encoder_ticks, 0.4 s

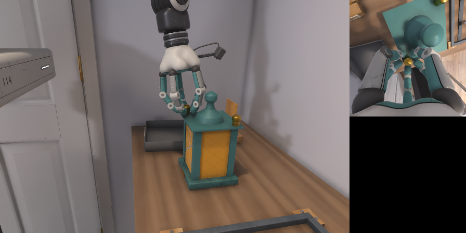R joints -13 20 126 -21 30 -167, 504 61 174, 14 -15 -98, -95 -31 -9, 27, tips 0 -22 147, 21 -7 147, 14 17 146, -12 17 145, -20 -7 146. Torso joints 768. Base. Camera 369 -463 342, 19 92 -34, 98 -19 1
1896,2277,3478,1811,2385,151,27,0,-22,147,21,-7,147,14,17,146,-12,17,145,-20,-7,146,768,0,0,2048

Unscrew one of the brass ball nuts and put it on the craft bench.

1894,2276,3478,1810,2385,672,28,0,-23,146,21,-7,147,13,18,146,-12,18,146,-20,-7,146,768,0,0,2048
